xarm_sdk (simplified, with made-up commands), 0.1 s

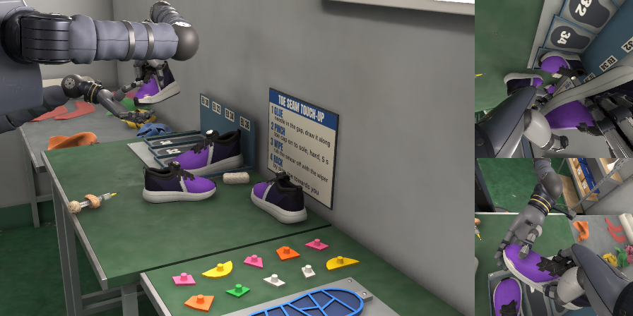R 554 -63 1136, 9 -33 -94, -24 91 -34, 33, tips 16 21 124, 22 70 125, 4 68 125, -12 68 121, -27 68 109. L 481 -95 1115, 44 -83 35, -8 35 93, 73, tips 15 -3 124, 21 -91 125, 4 -91 125, -12 -91 121, -27 -89 109. Base. Camera -666 -1238 1504, 77 54 -34, 57 -82 0
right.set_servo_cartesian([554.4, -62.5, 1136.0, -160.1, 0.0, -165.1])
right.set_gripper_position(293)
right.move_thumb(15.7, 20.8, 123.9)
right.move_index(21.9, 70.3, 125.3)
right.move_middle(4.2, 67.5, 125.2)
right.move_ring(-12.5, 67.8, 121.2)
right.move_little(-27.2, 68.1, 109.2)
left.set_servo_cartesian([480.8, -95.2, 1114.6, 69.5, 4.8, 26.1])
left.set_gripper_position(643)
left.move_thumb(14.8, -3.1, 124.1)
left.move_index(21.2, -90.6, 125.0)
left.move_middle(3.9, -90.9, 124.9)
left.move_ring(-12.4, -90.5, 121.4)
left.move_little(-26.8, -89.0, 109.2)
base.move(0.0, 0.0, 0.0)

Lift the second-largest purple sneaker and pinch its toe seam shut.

right.set_servo_cartesian([554.1, -62.3, 1136.7, -160.0, 0.0, -165.1])
right.set_gripper_position(161)
right.move_thumb(16.6, 49.5, 115.0)
right.move_index(20.9, 53.9, 120.9)
right.move_middle(4.6, 57.0, 121.6)
right.move_ring(-12.2, 64.3, 120.3)
right.move_little(-27.1, 67.9, 109.2)
left.set_servo_cartesian([480.4, -94.6, 1114.5, 69.5, 4.8, 26.1])
left.set_gripper_position(644)
left.move_thumb(15.1, -2.7, 124.2)
left.move_index(21.3, -90.4, 125.0)
left.move_middle(3.9, -90.7, 124.9)
left.move_ring(-12.3, -90.8, 121.2)
left.move_little(-27.6, -92.5, 107.6)
base.move(0.1, 0.0, 0.0)
